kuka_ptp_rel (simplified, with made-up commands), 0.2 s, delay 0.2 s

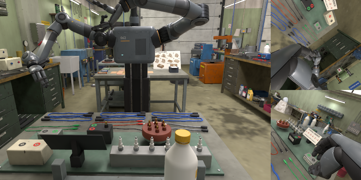R joints 3 120 -59 102 32 52 59, 425 -473 227, 16 38 -91, 81 48 34, 24, tips 17 27 124, 25 67 124, 6 67 124, -13 40 67. L joints 98 59 -69 104 -51 41 -24, 461 -154 575, 11 -99 10, -4 10 99, 96, tips 17 13 122, 29 -106 123, 6 -107 125, -13 -40 67. Torso joints 725. Base. Camera 1361 107 473, -96 -8 -28, -8 100 -1

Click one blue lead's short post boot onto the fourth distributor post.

R: PTP_REL {A1 -0.02, A2 -0.09, A3 0.04, A4 -0.13, A5 -0.09, A6 0.03, A7 0.09}
R: GRIP(23.6)
L: PTP_REL {A1 -0.33, A2 -0.74, A3 -3.45, A4 1.49, A5 8.38, A6 -10.80, A7 17.29}
